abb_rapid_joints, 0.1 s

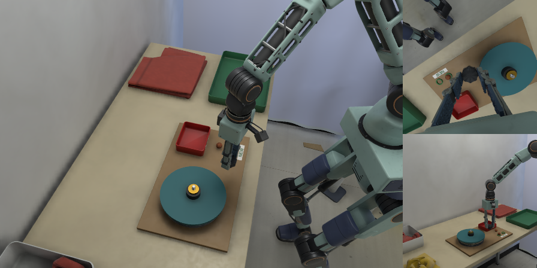R joints 32 37 43 111 -35 46 -114, 485 9 138, 0 -1 -100, 58 81 -1, 40. Torso joints 373. Base. Camera 664 577 900, -10 -65 -75, -99 10 5
MoveAbsJ [32.4,36.6,42.7,111.1,-34.7,46.1,-114.3], vmax, fine, tool0;
g_MoveTo 40.0;
Set_torso [372.9];
Set_base [0.0,0.0,0.0];

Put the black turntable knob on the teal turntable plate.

MoveAbsJ [32.4,38.6,45.0,108.2,-36.2,48.3,-121.8], vmax, fine, tool0;
g_MoveTo 28.2;
Set_base [-0.1,-0.1,0.0];
